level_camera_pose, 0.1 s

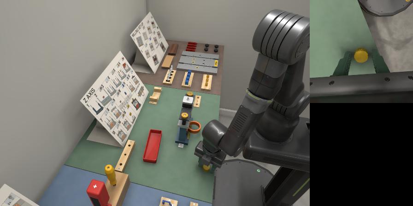R 200 796 470, 0 100 0, 81 0 -58, 44. Base. Camera 811, -1 67 74, 100 2 0
R550699367500600500581500442044 B500500500

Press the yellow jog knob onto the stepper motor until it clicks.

R550699367500600500581500442004
